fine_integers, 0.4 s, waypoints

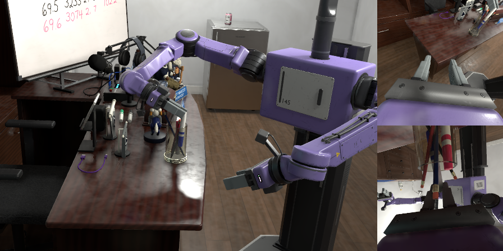R 401 -310 182, -42 80 -42, -87 -49 -7, 16. L 661 117 183, 3 -85 -53, -100 -4 0, 46. Camera 1464 653 690, -70 -61 -36, -67 74 5
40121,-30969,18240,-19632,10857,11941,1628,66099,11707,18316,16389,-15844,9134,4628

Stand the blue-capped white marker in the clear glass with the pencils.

40419,-31086,15202,-19702,10904,11870,3128,66105,11730,18309,16382,-15840,9133,4628
